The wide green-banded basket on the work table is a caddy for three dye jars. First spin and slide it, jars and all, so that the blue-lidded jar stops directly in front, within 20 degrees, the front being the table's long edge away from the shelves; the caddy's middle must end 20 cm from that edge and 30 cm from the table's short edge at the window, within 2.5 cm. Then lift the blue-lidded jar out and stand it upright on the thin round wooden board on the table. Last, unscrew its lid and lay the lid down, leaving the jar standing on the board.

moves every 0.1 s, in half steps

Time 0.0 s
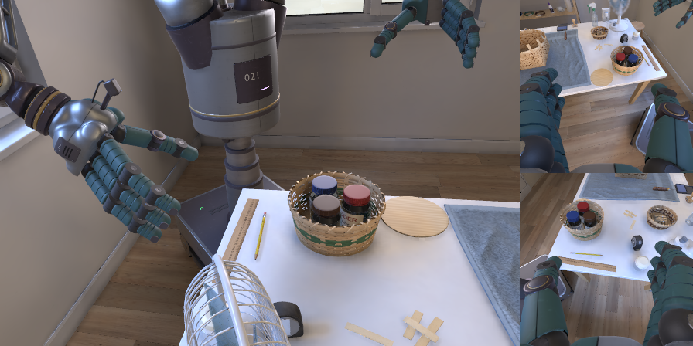C532 R452598403579561496496498400202t500381732i537616735m500616735r463616735e381451467 L605573510470552420407502537202t500620732i537383734m500383734r463383734e598427618

R499496502 L499498502
Rt500497499i500503499m500503499r500503499
Rt500489493i500511494m500511494r500511494
Rt500477485i500522487m500522487r500522487
Rt500474480i500521487m500521487r500521487
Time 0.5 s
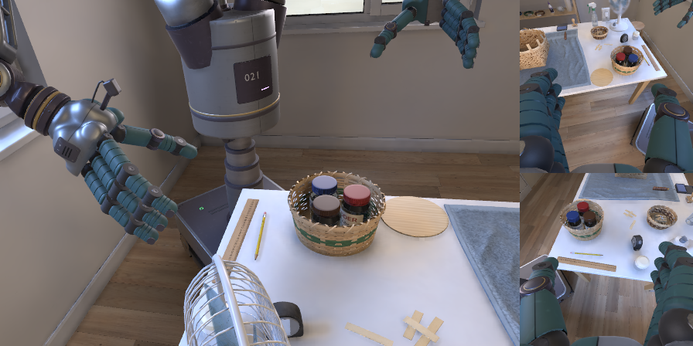C532 R452598403579561496496498400202t500375729i537623731m500623731r463623731e381451467 L605573510470552420407502537202t500620732i537383734m500383734r463383734e598427618

Rt500479483i500521486m500521486r500521486
Rt500487489
Rt500494494
hold
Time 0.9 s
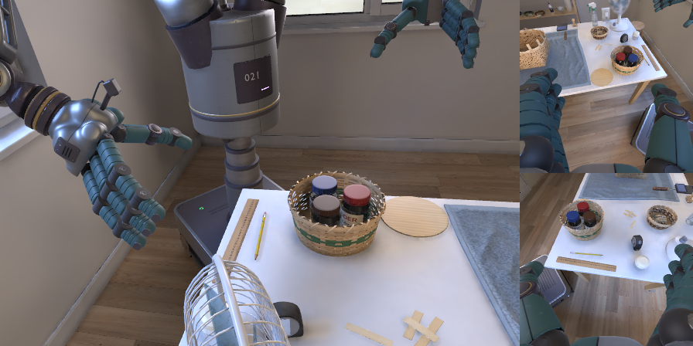C532 R452598403579561496496498400202t500351709i537647716m500647716r463647716e381451467 L605573510470552420407502537202t500620732i537383734m500383734r463383734e598427618

hold
Li500497499r500497499
Li500483493r500483493
Li500472487r500472487
Li500463478r500463478
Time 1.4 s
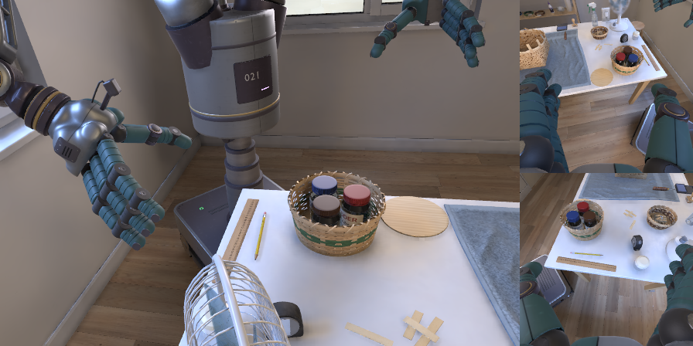C532 R452598403579561496496498400202t500350708i537648715m500648715r463648715e381451467 L605573510470552420407502537202t500620732i537367728m500383734r463367728e598427618

Li500474482r500474482
Li500481485r500481485
hold
Li500495496r500495496
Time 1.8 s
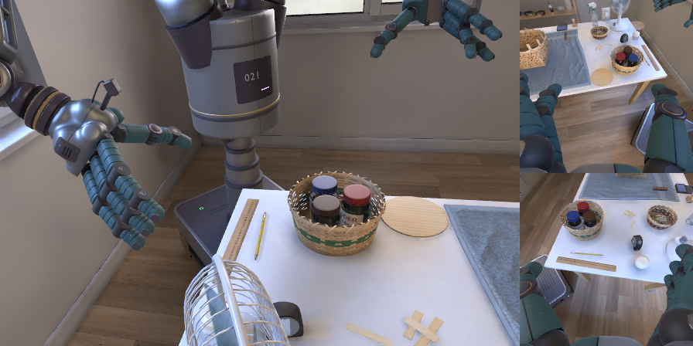C532 R452598403579561496496498400202t500350708i537648715m500648715r463648715e381451467 L605573510470552420407502537202t500620732i537339709m500383734r463339709e598427618

Lt500499500m500501500
R510496507499502502500 Lt500498500m500503501
R525498513500502506500 Lt500493503i500506505m500512504r500506505
R552498523501504513500 Lt500495500i500501500m500504500r500501500
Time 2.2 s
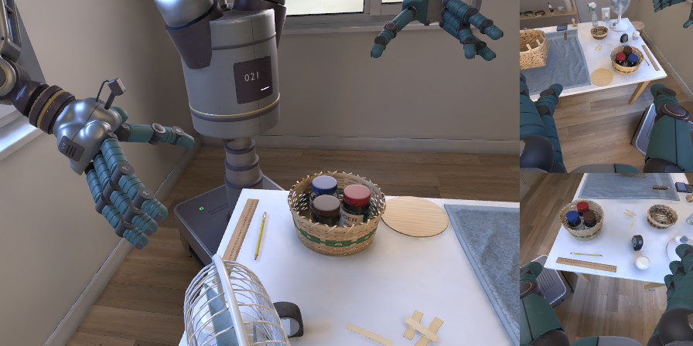C532 R454598404578562495495498400202t500350708i537648715m500648715r463648715e382449468 L605573510470552420407502537202t500617733i537337707m500387736r463337707e598427618

R573498529503508519500 Lt500494502i500502502m500508502r500502502
R593498538504510524500 Lt500488503i500507506m500518504r500507506
R602500543503510526500 L501496504t500499498i500498498m500500498r500498498
R604502545503510526500 L501496504m500496497
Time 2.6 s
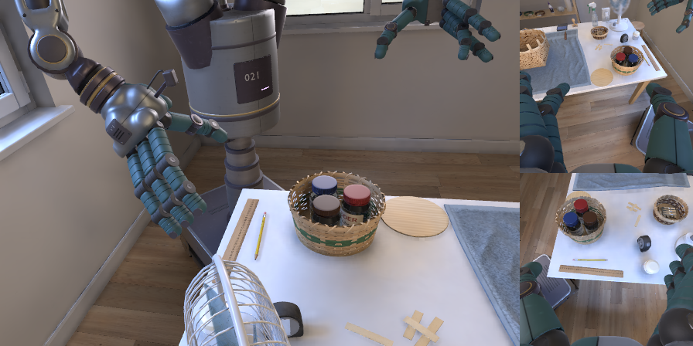C532 R472599410568573492488500401202t500350708i537648715m500648715r463648715e392439470 L605573510470552420407502537178t500607735i537342712m500401739r463342712e598427618

R604504544503510526500 Lt500502497m500493496
R604508544502512521500 Lt500498499m500500498
R604512544501512519500 Lt500496500m500500499
R598518542502512515500 Lt500489502i500504504m500513503r500504504
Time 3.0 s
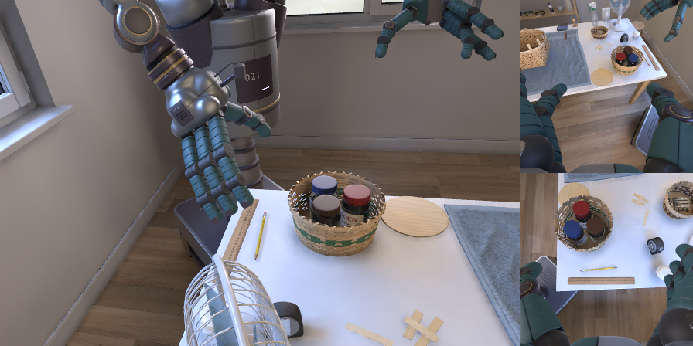C532 R493602419554583487478499402202t500350708i537648715m500648715r463648715e406434470 L605573511470552420407502537184t500608732i537336706m500395735r463336706e598427618

R595522539502512509500 L498496501t500498500i500499500m500503500r500499500
R587526539501512504500 Lt500498499m500503499
R575524535500510500500e458588451 Lt500500499i500499499m500500498r500499499
R571522530501512498500e470590452 L496496501t500498499m500503499
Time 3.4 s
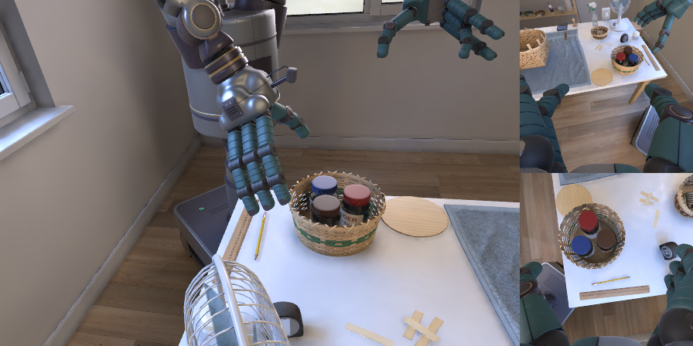C532 R512608427547587483469498405202t500350708i537648715m500648715r463648715e405445463 L605573511470552420407502537174t500604732i537336707m500401735r463336707e598427618

R573524529500512494500e477604450 Lt500496500m500504500
R574530531500512492500e479620448 Lt500495500
R562526523498510491500e481608457 Lt500496500i500496496r500496496
R543518516498508491500e490588470 Lt500495501i500499499m500511501r500499499
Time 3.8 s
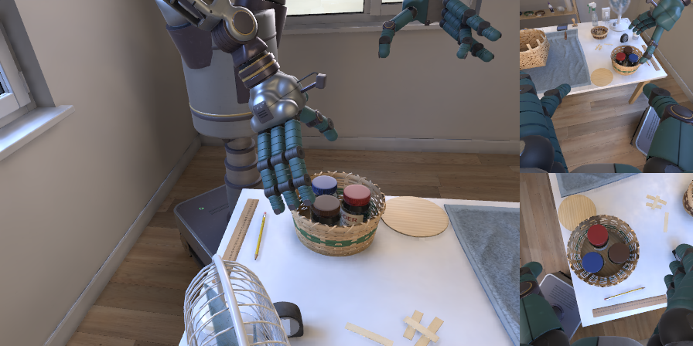C532 R527614433547586479460499408202t500350708i537648715m500648715r463648715e404464453 L605573510470552420407502537166t500599732i537341711m500405735r463341711e598427618

R520508510e488554484 Lt500502500i500498498m500501500r500498498
R505502505500502494500e490528493 Lt500499500i500494494m500498500r500494494
Re492514498 Lt500500499i500494494r500494494
hold
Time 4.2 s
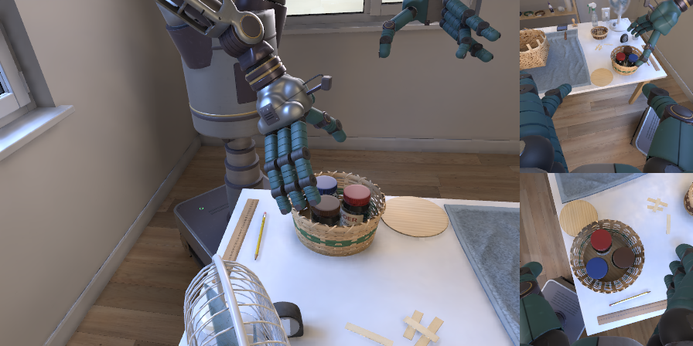C532 R530615434549584477457500410202t500350708i537648715m500648715r463648715e402470452 L605573511470552420407502537163t500598732i537342712m500406735r463342712e598427618

Li500496496r500496496
Li500496497r500496497
L498496501
R496496501 L496494501i500494494r500494494
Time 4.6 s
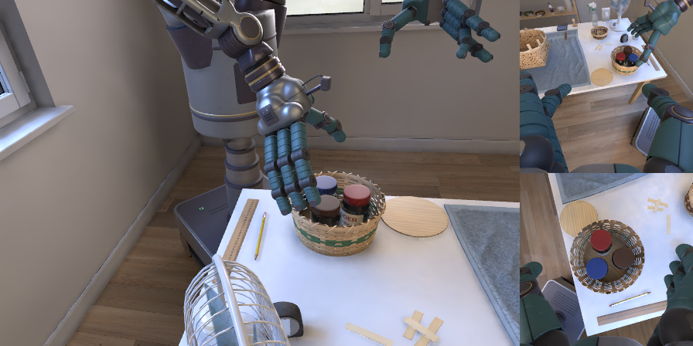C532 R530616434549584477458500409202t500350708i537648715m500648715r463648715e402470452 L605573511470552420407502537163t500597732i537343713m500406735r463343713e598427618

Li500494494r500494494
R496496501 Li500494494r500494494
Li500496496r500496496
hold
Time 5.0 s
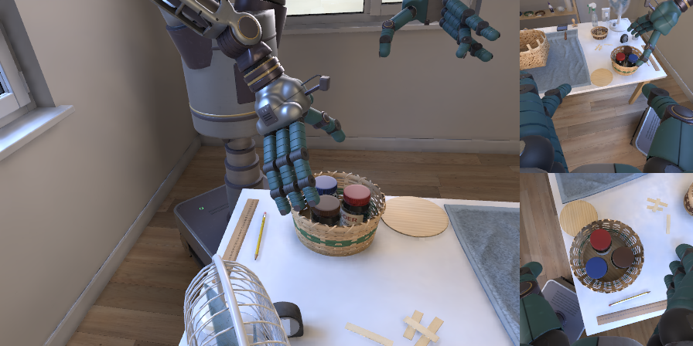C532 R529615434549584477458500409202t500350708i537648715m500648715r463648715e401470452 L605573511470552420407502537163t500597732i537343713m500406735r463343713e597427618

R502500501 Lt500497501i500493494m500502500r500493494
R509514498t500504503i500498501m500498501r500498501 Lt500496501i500493493m500505501r500493493
R516530494t500504504i500496502m500496502r500496502 Lt500499500i500492493m500500499r500492493
R526548489t500505505i500494502m500494502r500494502 Lt500497500m500503500
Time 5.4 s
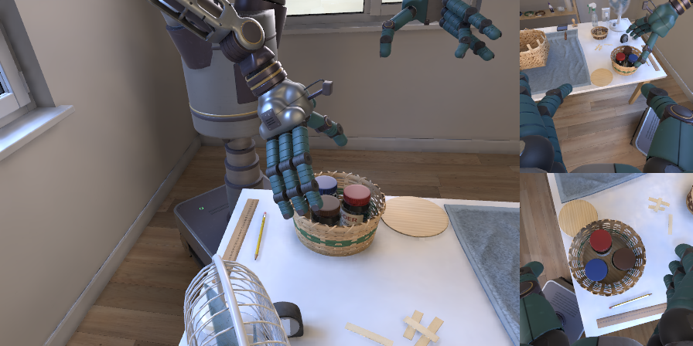C532 R531619433549584477458500409202t500353710i537646716m500646716r463646716e403474450 L605573511470552420407502537158t500595732i537338708m500409735r463338708e597427618

R531554484e529568477 Lt500495501i500502502m500508501r500502502
R528552489t500504504i500495502m500495502r500495502e526566480 L498496501t500501500i500501501m500501500r500501501
R517544492t500504504i500495503m500495503r500495503e523556486 Lt500497500i500500499m500503500r500500499
R509534496t500504504i500495504m500495504r500495504e515546490 Lt500497499m500502499
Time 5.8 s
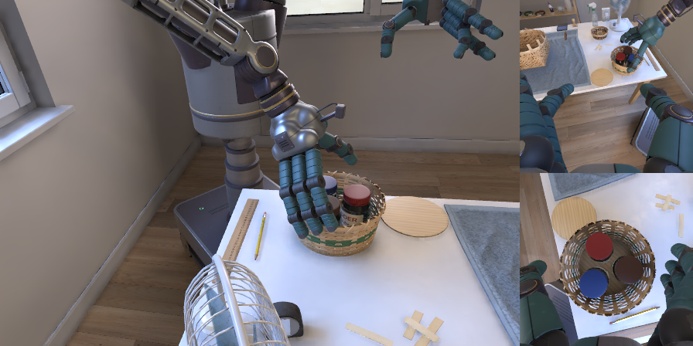C532 R537631430549584478458500409202t500357715i537640719m500640719r463640719e409485446 L605573510470552420407502537153t500593732i537337708m500412735r463337708e597427618

R507524498498500499500t500501500i500499500m500499500r500499500e510538493
Rt500506504i500497502m500497502r500497502e507524496 Lt500497500m500503500
R500500500t500503502i500499501m500499501r500499501 Lt500499500m500501500
Rt500505503i500497502m500497502r500497502 Lt500495501i500495496m500510501r500495496
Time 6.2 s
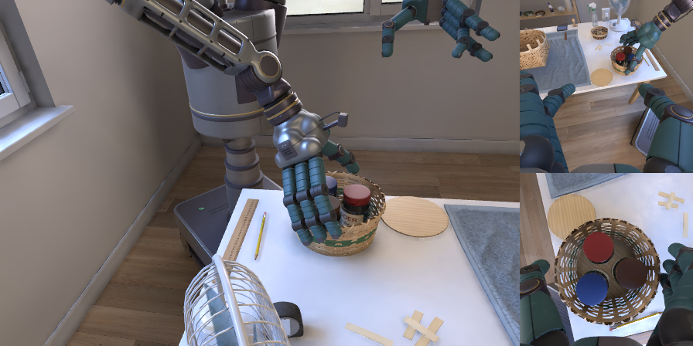C532 R538634430549584477458500409202t500361718i537637721m500637721r463637721e410490446 L605573511470552420407502537146t500589732i537343713m500415735r463343713e597427618

Rt500498499i500501500m500501500r500501500 Lt500498500i500493494m500501500r500493494
Rt500503503i500495504m500495504r500495504 Lt500495500i500495495m500507500r500495495
Rt500508507i500490508m500490508r500490508 Lt500499499i500496496m500496499r500496496
Rt500511509i500488509m500488509r500488509 Li500496496r500496496
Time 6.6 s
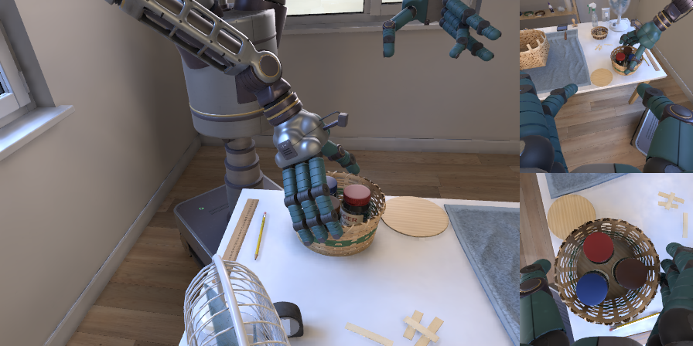C532 R538634430549584477458500409202t500364721i537632725m500632725r463632725e410490446 L605573511470552420407502537136t500585732i537341711m500421735r463341711e598427618

Rt500512508i500488508m500488508r500488508 Lt500501500
Rt500513507i500487506m500487506r500487506 Lm500498500
Rt500512505i500487504m500499500r500500499 Li500494494r500494494
Rt500498499i500489502
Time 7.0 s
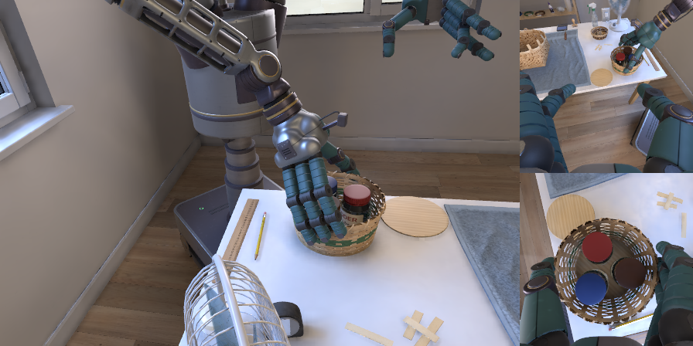C532 R538634429549584477458499409202t500375728i537618733m500622732r463623731e409489446 L605572511470552420407502537141t500586732i537339710m500417734r463339710e598427618

Ri500493501
Rt500499499i500499501m500497501r500498501 Li500496497
Rt500510504i500494503m500493503r500494503
Rt500519507i500489504m500489505r500490505
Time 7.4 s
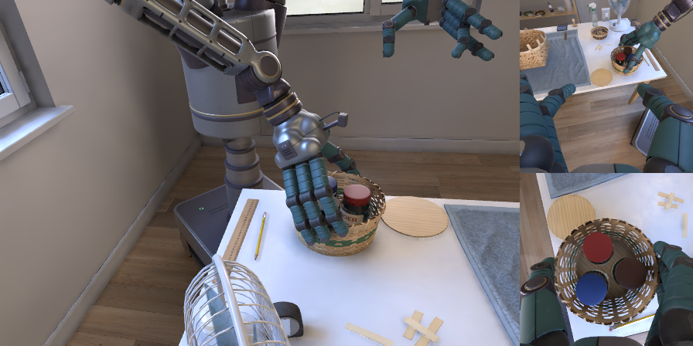C532 R538634429549584477458500409202t500375728i537612735m500624730r463625730e410490446 L605573511470552420407502537142t500586732i537337708m500416734r463340710e597427618

Rt500521508i500487504m500487505r500489505
Rt500521508i500486503m500486506r500488505
Ri500486503
hold
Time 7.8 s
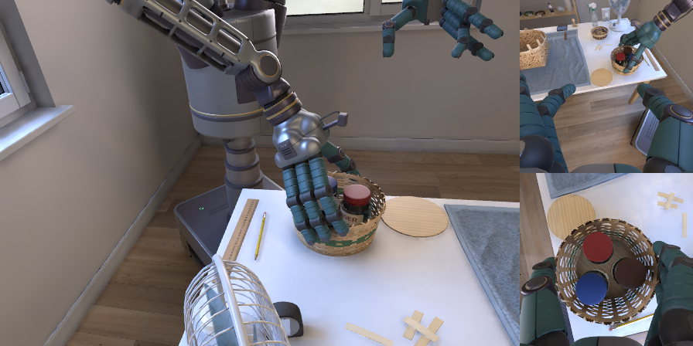C532 R538634429549584477458500409202t500377729i537610735m500622731r463622731e410489446 L605573511470552420407502537142t500586732i537336707m500416734r463340710e598427618

hold
R500498500500504500500 Lm500501500r500496496
R501498496500510500500 Lt500495500i500502502m500507500r500498498
R503498490500518500500 Lt500498500i500500499m500503500r500496496
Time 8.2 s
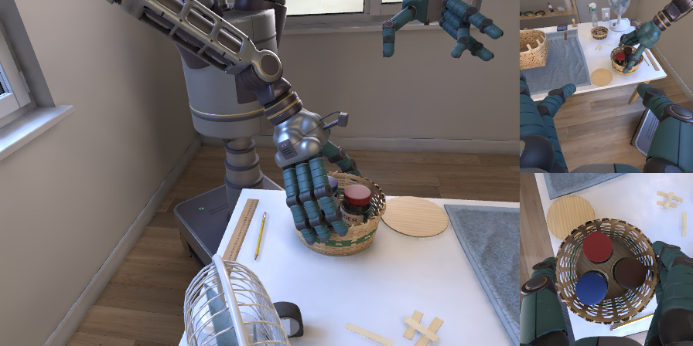C532 R539634429548584476456500410202t500377729i537610735m500622732r463622731e410490446 L605573511470552420407502537139t500586732i537336707m500418734r463341711e598427618

R502500484498524499500 Lt500496500m500505500
R503500480498530499500e502548494 Lt500497500i500499499m500504500
R505498476500534500500 Lt500494500m500505500
R505500474500536500500 Lt500497500m500505500
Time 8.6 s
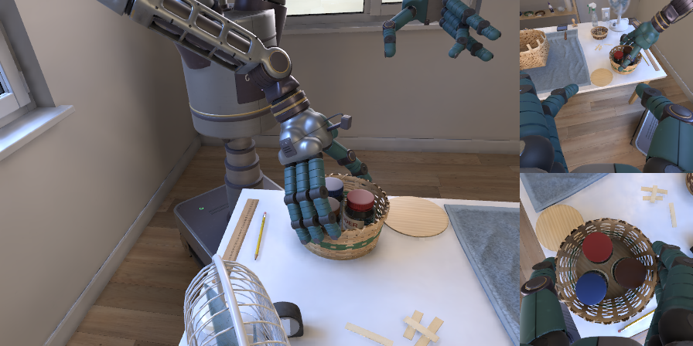C532 R539634425542585467439500421202t500376729i537610735m500622732r463622731e411496445 L605573511470552420407502537129t500581732i537340710m500424734r463341711e597427618

R505500474498538499500r500491504 Lt500495500m500505500
R505500476498538499500 Lt500500501r500495495
R505500476498536499500e535540495 Lt500494500i500502501m500512500r500499499
R503500480498530499500e532536496 Lt500499500i500498498m500502500r500494495
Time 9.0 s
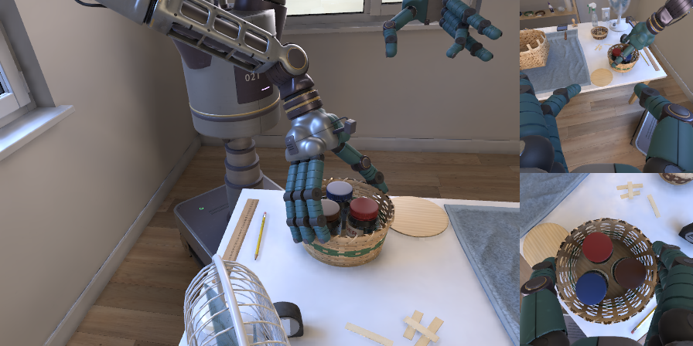C532 R541634420533584458421500439202t500376729i537610735m500622732r463622731e417503444 L605573511470552420407502537120t500578732i537340710m500431734r463342712e597427618

R500500484498524499500e528528497 Lt500496499m500502500
R500500485498518499500e523520498 Lt500497500
R500500492500512500500e519516499 Lt500497500
R499500496500508500500 Lt500495500
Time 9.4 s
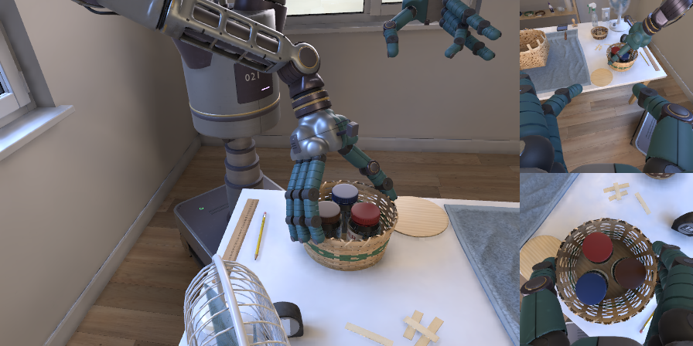C532 R541634417527584454414500450202t500376729i537610735m500622732r463622731e420506443 L605573511470552420407502537114t500575732i537340710m500432734r463337708e597427618

Lt500497500m500505500
Lt500490500i500501500m500516499r500503502
Lt500499500i500496496m500501500r500499498
Rt500517506i500490502m500491503r500493502 Lt500499500i500494494m500494500r500496496
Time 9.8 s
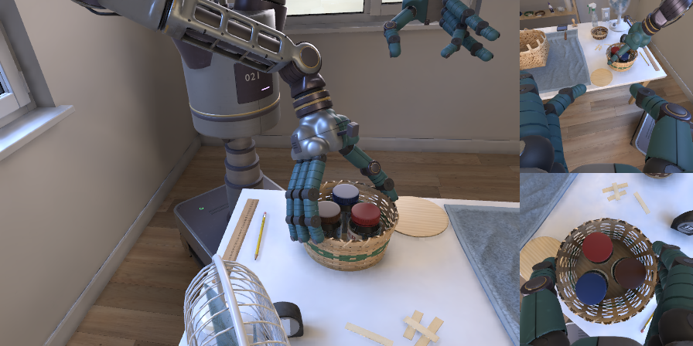C532 R541634417527584453413500451202t500376729i537610735m500622732r463622731e421506443 L605573511470552420407502537098t500568732i537344714m500442734r463343713e597427618

Rt500506502i500497501m500497501r500498501 Lt500502500i500496496r500493494
Rt500499500i500501500m500501500r500501500 Li500496496
Rt500499499i500501500m500501499r500502499 Li500496496r500494495
Rt500499499i500502500m500502499r500501499 Li500496497r500498498
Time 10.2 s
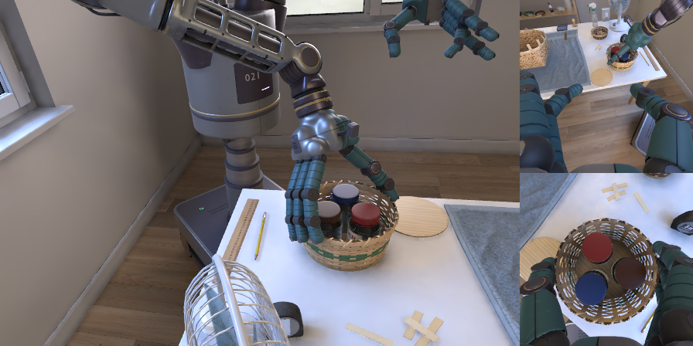C532 R541634417526584453413500451202t500373728i537611735m500624731r463624730e421507443 L605573511470552420407502537108t500570732i537345714m500433734r463337708e597427618

Rt500499499i500502500m500502498r500502498
Rt500495497i500507498m500505496r500506496 Li500494494r500498498
Rt500490493i500518491m500510493r500511492 Li500494494
Rt500491494i500517491m500507495r500508494 Li500494494
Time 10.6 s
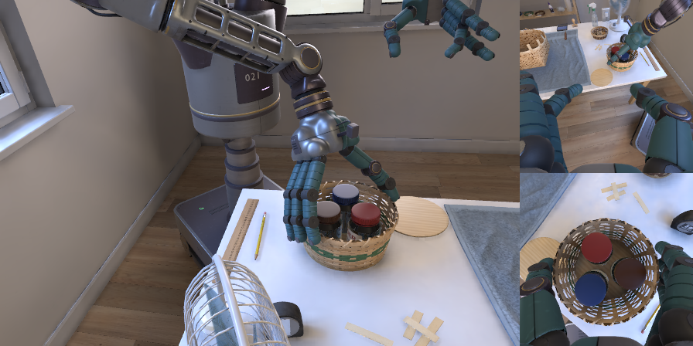C532 R541634417526584453413500451202t500369725i537620732m500629727r463630726e421507443 L605573511470552420407502537108t500570732i537344714m500433734r463339709e597427618

Rt500496497i500512493m500503498r500504498 Li500489490
Rr500499501
Rt500501501r500498502 Li500494494
R498494501t500498498i500504497m500503498r500501499 L496498499t500498500i500497497m500503500r500497497
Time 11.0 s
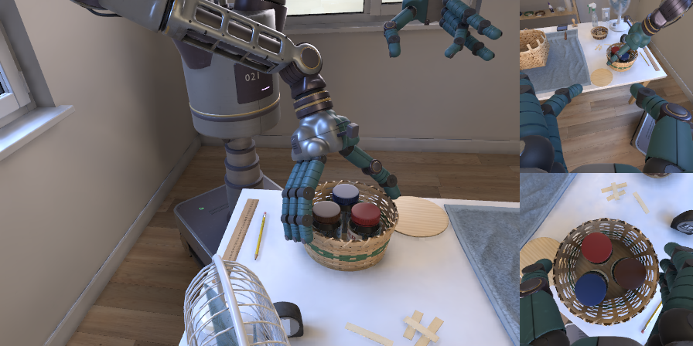C532 R541634417526584453413500451202t500365722i537631725m500632725r463633724e421507443 L605573511470552420407502537108t500570732i537339709m500433734r463339709e597427618

R497480503t500498498 L487502488502500499500t500496500i500498498m500506500r500498498
R495462505t500497498m500503498r500503498 L474508474504498499500t500498500i500495495m500502500r500497497
R493438509t500496497i500503497m500503497r500503497 L457518455507496498500t500497500i500495495m500504500r500497497
R489420511i500503498r500503498e484446504 L444526441512496495500t500491499i500499499m500513499r500501500
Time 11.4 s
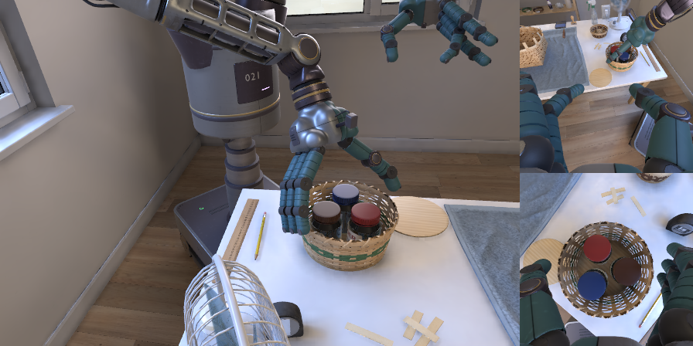C532 R540627418526584453413500451202t500363720i537635722m500635722r463635722e420501443 L600575505471554421407502536102t500567732i537342712m500437734r463340710e598427615

R475408514502506499500e471440507 L435530428514496494500t500495500i500494495m500504500r500496496
R456410515505514495500e456438510 L428532422514494494500t500497500m500503500r500495495
R439428512507522490500e442454513 L426534421514494494500t500490499i500497498m500512499r500496496
R421454509510530488500e425474515 L426536423517494492500t500499500i500497497m500500501r500493494
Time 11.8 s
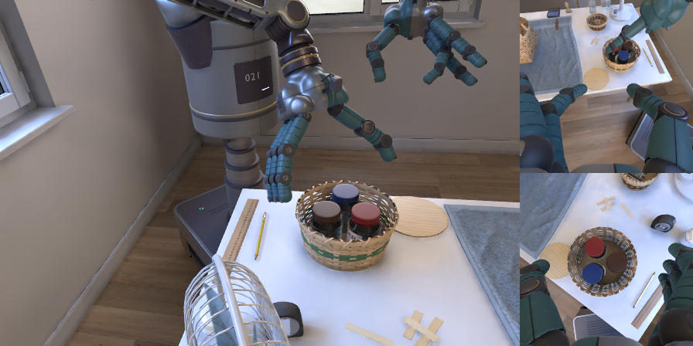C532 R534611420526584453410504457202t500361718i537637721m500637720r463637721e410489446 L589582491474562425406501533090t500562732i537338709m500443734r463343713e598430604

R413468505510532486500e420488517 L426534421517494492500t500495500i500500499m500506500r500494495
R413472505510532486500t500501502i500497502m500499502r500497502e422492520 L426534423516494494500t500501501i500497497m500495501
R419474507510532486500t500501500i500498501m500501500r500498501e426490521 L431532427514494494500r500496496e472510391
R423474508510530488500t500500501m500500501e431490522 L438532431512494495500t500501500e466510391
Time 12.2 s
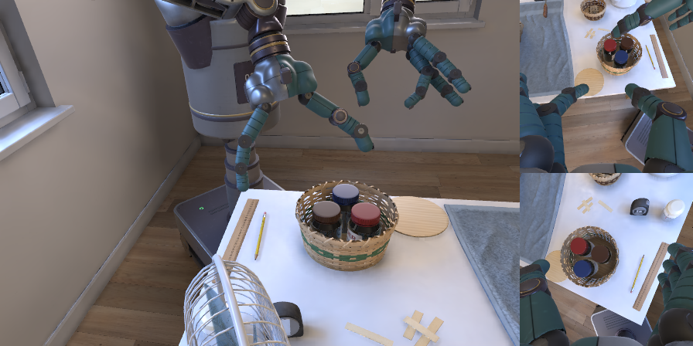C532 R517604421524585453403516480202t500361718i537636722m500637721r463636722e392486450 L574591475479571432405500530082t500558732i537337708m500447734r463338709e596432586

R428478507509528490500t500505504i500496503m500495504r500496503 L443532436510494494500m500498500e459512393
R432478506507526490500t500505503i500497501m500496502r500498501 L446532439510494494500r500495496e446508389
R434478505507526490500t500503502i500498501m500496502r500499501 L446532441509492496500e430504385
R434478506509526490500t500504503i500496503m500495503r500496503 L442534434509492496500r500497497e419508380
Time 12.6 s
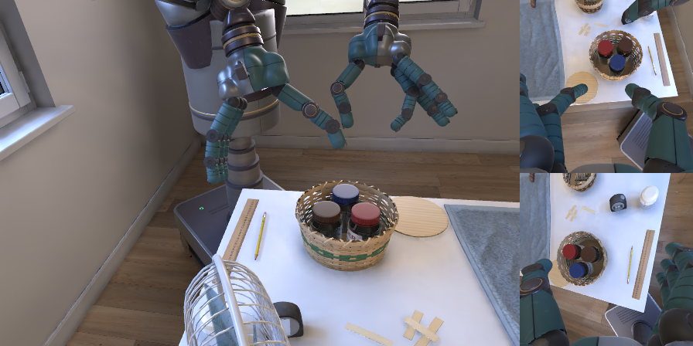C532 R502600422522586453403526501202t500365721i537632724m500633724r463633723e378483456 L562599461483576437404500526085t500558732i537336707m500445735r463337708e587434565

R438478506508524492500i500498502 L438538431510490494500e407512379
R451482505506518493500t500504503i500497503m500497503r500496503 L441538430510490494500e398514382
R468488504504514495500t500505503i500497503m500497503r500496503 L447536437507490496500e387512390
R485492502i500496503m500497503r500496503 L461526454505492497500e397508413
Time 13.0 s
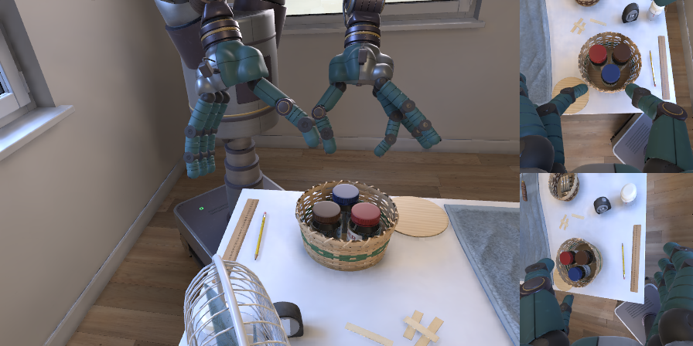C532 R490596423521587455407532519202t500369724i537630727m500629727r463629727e368481462 L548609445488581443402499520085t500558732i537336707m500445735r463335706e569438543

R497494503i500499501m500498501r500499501 L475514470503494497500e421504441
Rt500509504i500496501m500495501r500496501 L489504487e451502466
Rt500498499i500499500m500498500r500499500
Rt500502501i500497501m500497501r500498501
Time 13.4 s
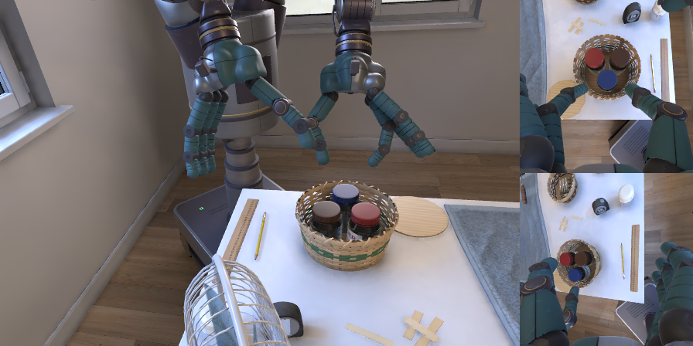C532 R489596423520587454407532519202t500374727i537626728m500625729r463625729e367480462 L544612441490582444402499517085t500558732i537336707m500445735r463335706e559438535

Rt500506502i500495502m500495502r500496502
Rt500512505i500493503m500493503r500494503
R501496502t500509504m500495503
Rt500506503
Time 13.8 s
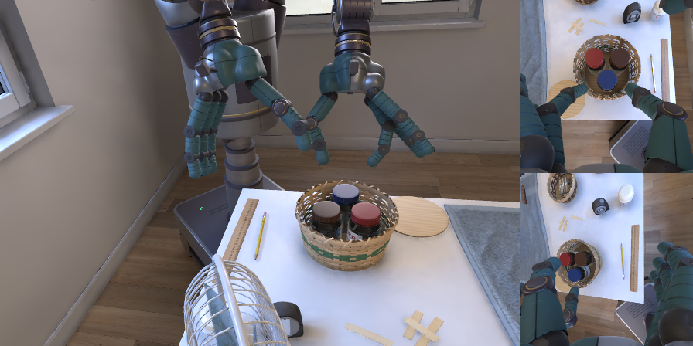C532 R489596423520587454407532519202t500382730i537620731m500619732r463620731e367480462 L544612441490582444401500517085t500558732i537336707m500445735r463335706e558438535

R505494505t500489496i500507498m500508497r500506498 L505496505
Ri500507498
hold
R501496502 L501498502
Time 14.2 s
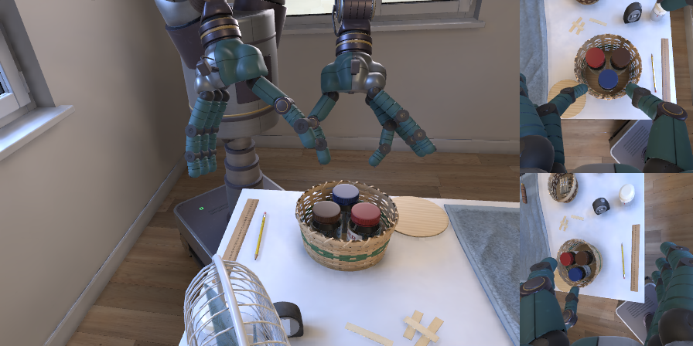C532 R490596423520587454407532519202t500373727i537625730m500625729r463625730e368480462 L545612441490582444401500517085t500558732i537336707m500445735r463335706e559438535

Rt500499499
Rt500503502i500498502m500498502r500498502
Rt500503502i500498501r500498501 L497506495
Rt500501501m500499501 L495520488e481524470
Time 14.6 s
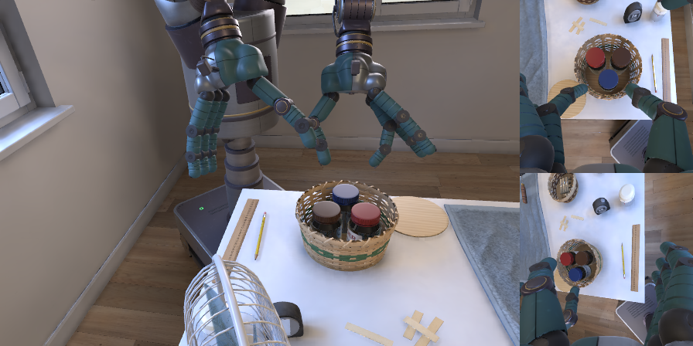C532 R490596423520587454407532519202t500372727i537625730m500626730r463625730e368480462 L545612441490582444401500517085t500558732i537336707m500445735r463335706e559438534

Rt500501501i500498501m500498501r500498501 L489538478e465536453
Rt500505502i500496502m500496502r500496502 L487550472t500499500m500501500e453548443
Rt500503502i500497502m500495503r500497502 L490550475t500498500m500504500r500501501e449548444
Rt500504502i500495503m500494503r500495503 L493540479t500499500m500501500e453540454
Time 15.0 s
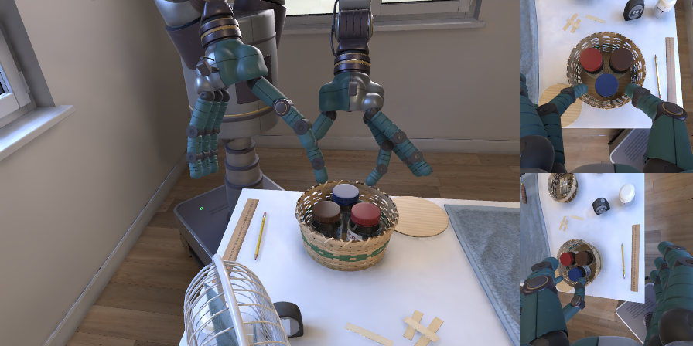C532 R490596423520587454407532519202t500375729i537622732m500622732r463622732e368480462 L543621435489582444402499518085t500558732i537336707m500445735r463335706e551447525

Rt500503502i500495503m500494503r500495503 L497528487t500498500m500502500
Rt500504502i500495502r500495502 L498524493t500492499i500505505m500511498r500505505
Rt500504502m500497501 L499516496t500497500i500499500m500502500r500500499
Rt500504501m500499500 Li500499499
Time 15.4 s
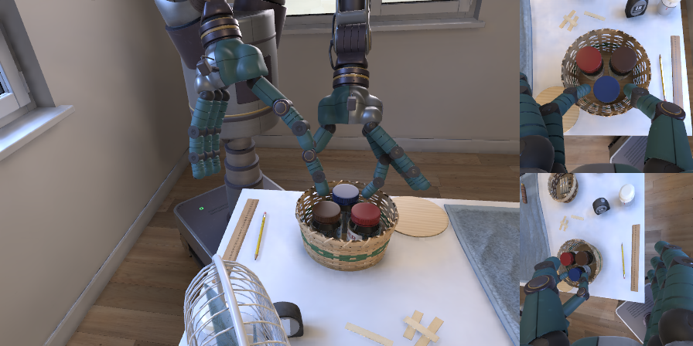C532 R490596423520587454407532519202t500379731i537615735m500616735r463616735e368480462 L542629432490582444402500517072t500553731i537338708m500453734r463339709e547452520

Rt500502500i500499500m500499500r500499500 Lr500497497
Rt500499500i500500499m500501500r500500499 Lt500499500m500501500
Rt500500501m500500499 L499496504t500493500m500507500
Rt500501501i500501500r500501500 Lt500488500m500512500
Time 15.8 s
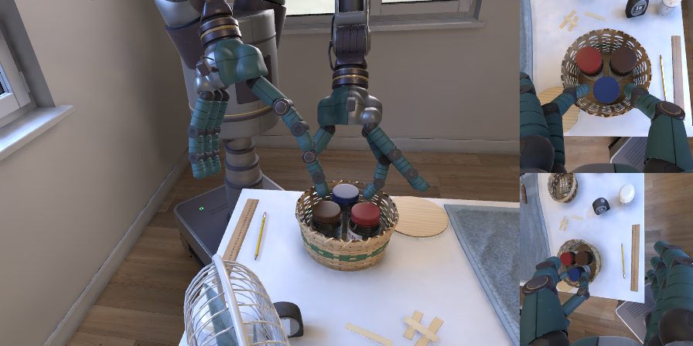C532 R490596423520587454407532519202t500380732i537615734m500615735r463615734e368480462 L542629432490582444401500517073t500552732i537340710m500451735r463336706e547452520

Rt500502500 Lt500488500m500512500
Rm500501500 Lt500497499i500497497m500505499r500501501
Lt500492498i500501500m500514496r500507506
Lt500484495i500504504m500526491r500510508
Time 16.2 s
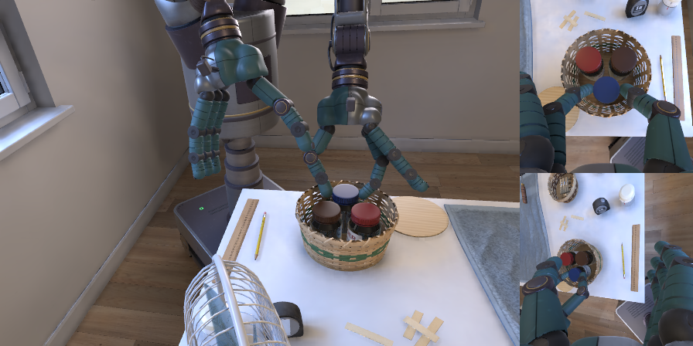C532 R490596423520587455407532519202t500382732i537616735m500616734r463616735e368480462 L542629432490582444401500517056t500544731i537342712m500460734r463338708e546452520

Lt500479494i500508506m500531489r500510508
Li500508506m500530490r500510508
Lt500478494i500510507m500532490r500510507
Li500511507r500511507
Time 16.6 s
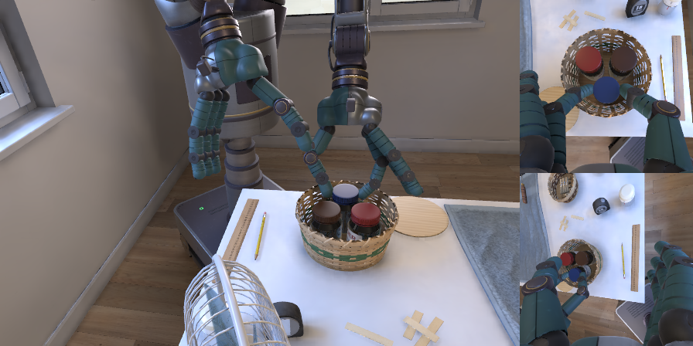C532 R490596423520587455407532519202t500382732i537616735m500616734r463616735e368480462 L542629432490582444401500517054t500543731i537352720m500461733r463351719e546452520

Lt500479494i500509506r500511507
Li500509505r500511506
Li500507504r500511506
Li500505503r500511506
